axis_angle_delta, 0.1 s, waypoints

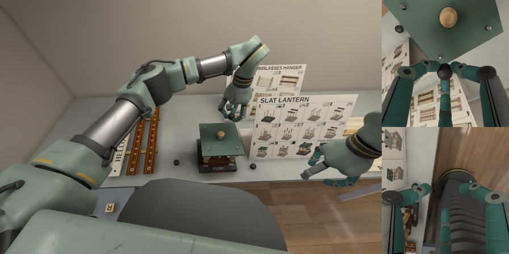R 319 -353 999, -1 0 -100, -99 13 1, 53, tips 0 -35 147, 30 17 147, -30 17 147. L 516 -98 1018, -1 0 -100, -13 99 0, 21, tips 0 17 145, 16 -9 146, -16 -9 146. Base. Head 8 50. Camera 102 6 1428, 63 9 -77, 14 -99 0

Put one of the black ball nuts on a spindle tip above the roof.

right position: 0.0 0.1 0.0; rotation: 0.64 -0.32 0.70 0.4; gripper: 5.3; thumb: 0.0 0.0 0.0; index: 0.0 0.0 0.0; middle: 0.0 0.0 0.0
left position: 0.6 -1.1 -0.9; rotation: -0.14 -0.15 0.98 2.9; gripper: 0.6; thumb: 0.0 -1.1 -0.6; index: -1.7 1.0 -0.9; middle: 1.7 0.9 -0.9
base: 0.0 0.0 0.1
head: 0.9 0.2
